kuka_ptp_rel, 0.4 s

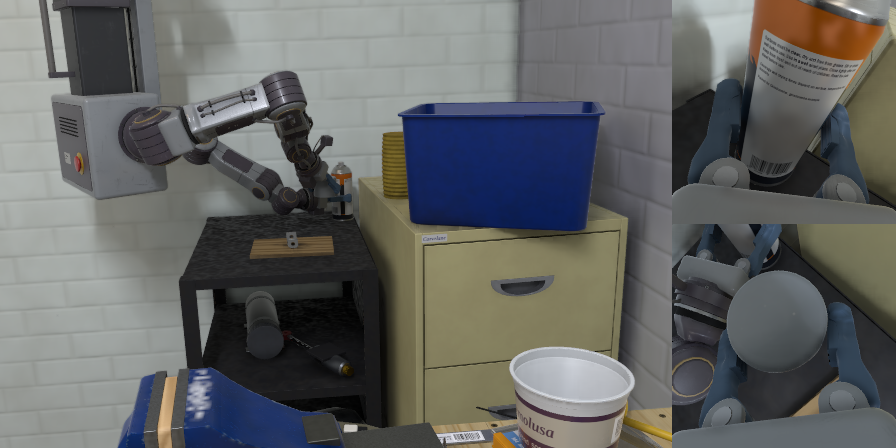R joints 112 31 56 102 30 18 130, 516 -93 1025, 64 33 -69, 46 -89 0, 60. L joints 78 -13 38 38 6 51 145, 635 7 968, 100 -3 -7, -3 -100 0, 60. Torso joints 700. Base. Camera -424 -1532 1363, 54 80 -25, 82 -57 -4

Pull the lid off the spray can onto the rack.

R: PTP_REL {A1 -9.65, A2 -2.36, A3 -3.74, A4 -5.36, A5 -9.74, A6 3.93, A7 -5.86}
R: GRIP(50.6)
L: PTP_REL {A1 -0.06, A2 -0.05, A3 0.01, A4 -0.11, A5 0.00, A6 -0.04, A7 -0.01}
L: GRIP(50.9)
